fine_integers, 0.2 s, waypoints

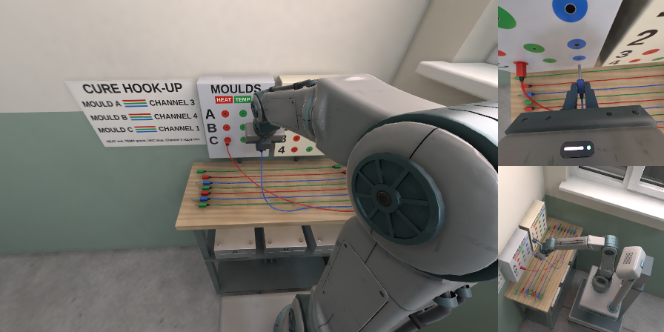R 531 74 171, 49 -1 -87, -1 -100 0, 13. Base. Camera 8 145 539, 76 -4 -65, -6 -100 0
53135,7390,17077,30340,-96,8001,1274,0,0,0

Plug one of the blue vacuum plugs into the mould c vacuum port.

53554,7377,17079,30416,-99,7738,0,0,0,3
